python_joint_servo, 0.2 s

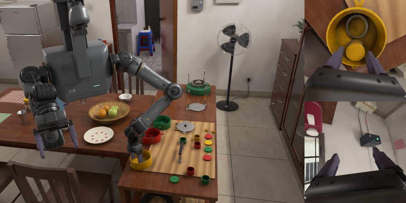R joints 49 -3 2 103 -16 -101 13, 674 -225 621, 78 0 -62, 0 100 0, 94. L joints 41 49 -104 117 -53 -54 68, 198 222 56, 6 7 -100, 97 23 7, 64. Torso joints 561. Base. Camera 1439 -257 1144, -80 39 -46, 45 89 -3
right.servo_j([0.863, -0.057, 0.043, 1.797, -0.286, -1.766, 0.233])
right.gripper.move(0.094)
left.servo_j([0.718, 0.864, -1.808, 2.037, -0.922, -0.949, 1.190])
left.gripper.move(0.064)
torso.move(0.561)
base.move(0.000, 0.000, 0.000)

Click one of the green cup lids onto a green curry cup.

left.servo_j([0.740, 0.878, -1.762, 2.123, -1.083, -0.953, 1.328])
left.gripper.move(0.068)
